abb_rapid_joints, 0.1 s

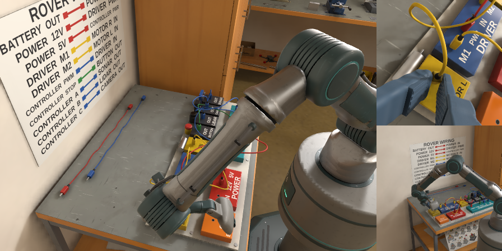R joints -43 48 86 -30 70 -49, 508 289 63, 9 -57 -82, -95 -30 10, 11. Torso joints 53. Base. Camera 391 710 726, 16 -75 -65, -97 -25 5
MoveAbsJ [-43.4,47.8,86.5,-30.3,69.8,-49.1], vmax, fine, tool0;
g_MoveTo 11.2;
Set_torso [52.9];
Set_base [0.0,0.0,0.0];

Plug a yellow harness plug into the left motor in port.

MoveAbsJ [-43.2,48.3,86.6,-30.3,69.2,-48.8], vmax, fine, tool0;
g_MoveTo 0.0;
Set_base [0.1,0.0,0.0];
